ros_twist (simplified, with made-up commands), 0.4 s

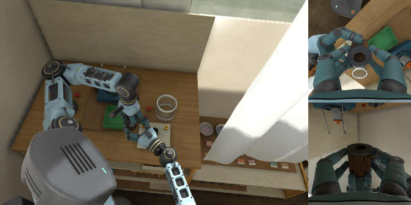R 324 274 220, -25 97 0, -97 -25 0, 48, tips 19 -31 130, 19 33 131, -19 32 131, -19 -32 131. L 323 278 257, 0 0 -100, -25 97 0, 39, tips 19 28 131, 19 -28 131, -19 -29 131, -19 28 131. Base. Camera 137 -150 1052, 33 46 -82, 86 -51 5

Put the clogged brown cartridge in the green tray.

right_twist: {linear: {x: 0.000, y: 0.000, z: 0.000}, angular: {x: 0.00, y: 0.00, z: 0.00}}
right_gripper: {position: 0.061}
right_thumb: {thumb_x: 0.000, thumb_y: -0.097, thumb_z: 0.026}
right_index: {index_x: 0.000, index_y: 0.137, index_z: 0.055}
right_middle: {middle_x: 0.000, middle_y: 0.135, middle_z: 0.057}
right_ring: {ring_x: 0.000, ring_y: -0.135, ring_z: 0.055}
left_twist: {linear: {x: 0.000, y: 0.000, z: 0.000}, angular: {x: 0.00, y: 0.00, z: 0.00}}
left_gripper: {position: 0.022}
left_thumb: {thumb_x: 0.000, thumb_y: -0.017, thumb_z: -0.006}
left_index: {index_x: 0.000, index_y: 0.025, index_z: -0.010}
left_middle: {middle_x: 0.000, middle_y: 0.023, middle_z: -0.011}
left_ring: {ring_x: 0.000, ring_y: -0.025, ring_z: -0.011}
cmd_vel: {linear: {x: 0.000, y: 0.000}, angular: {z: 0.000}}
